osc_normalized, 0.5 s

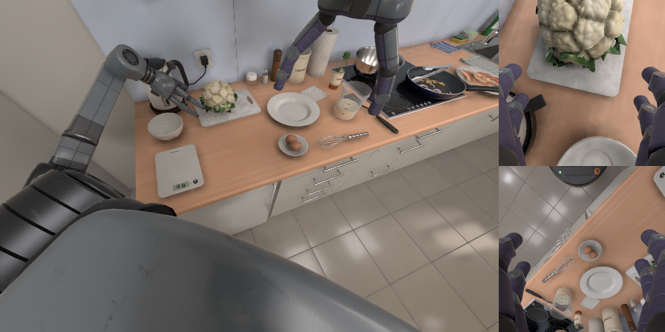R 451 23 416, 0 0 -100, 0 100 0, 151, tips 22 -87 176, 22 87 176, -22 87 176, -22 -87 176. L 624 564 113, 53 -31 -79, -51 -86 0, 151, tips 22 88 176, 22 -88 175, -22 -87 176, -22 88 176. Camera 114 30 606, 50 23 -83, 42 -91 0

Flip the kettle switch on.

[0.000, 0.000, 0.000, 0.000, 0.000, 0.000, -1.00, 0.000, 0.000, 0.000, 0.000, 0.000, 0.000, 0.000, 0.000, 0.000, 0.000, 0.000, 0.000, -0.018, -0.012, -0.146, 0.000, 0.000, 0.000, -1.00, 0.000, 0.000, 0.000, 0.000, 0.000, 0.000, 0.000, 0.000, 0.000, 0.000, 0.000, 0.000]
